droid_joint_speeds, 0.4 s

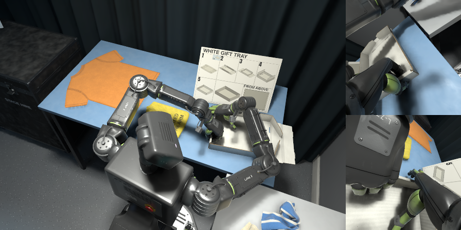R joints 77 34 -62 81 97 -82 -40, 523 -111 818, -1 -6 -100, 10 99 -6, 96, tips 15 -36 106, 21 130 107, 4 130 108, -13 131 105, -31 125 84. L joints 103 10 -97 97 -85 55 -168, 401 -111 822, -2 13 -99, -26 96 13, 4, tips 15 -36 123, 20 -54 124, 5 -56 123, -12 -54 120, -27 -56 109. Torso joints 232. Base. Camera -324 -269 1892, 56 29 -78, 48 -88 1

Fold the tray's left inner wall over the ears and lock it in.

[-0.05, 0.00, -0.01, 0.00, -0.03, 0.04, -0.03, 0.00, 0.000, 0.000, 0.000, 0.000, 0.000, 0.000, 0.000, 0.000, 0.000, 0.000, 0.000, 0.000, 0.000, 0.000, 0.000, 0.00, 0.00, 0.00, 0.00, 0.00, 0.00, 0.00, 1.00, 0.000, 0.000, 0.000, 0.000, 0.000, 0.000, 0.000, 0.000, 0.000, 0.000, 0.000, 0.000, 0.000, 0.000, 0.000, 0.000, 0.000, 0.000, 0.000]
